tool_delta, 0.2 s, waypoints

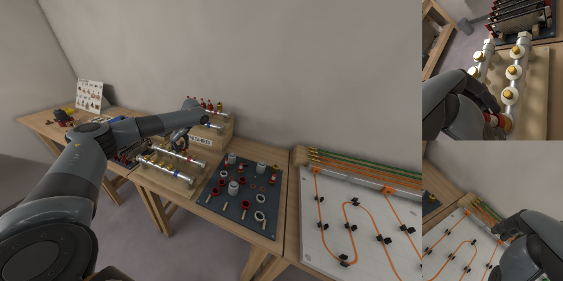R 470 175 101, 0 100 -1, 38 1 93, 96, tips 17 -13 122, 29 106 123, 6 107 125, -18 107 121. L -145 448 565, 19 98 5, 94 -20 28, 20, tips 17 -28 124, 25 -64 124, 6 -63 126, -13 -40 66. Base. Head 22 36. Camera 578, 0 58 81, 100 0 0

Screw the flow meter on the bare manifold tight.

R500500500 L500500500500497514498t500500499i500503500m500500498r500500500 B500500500
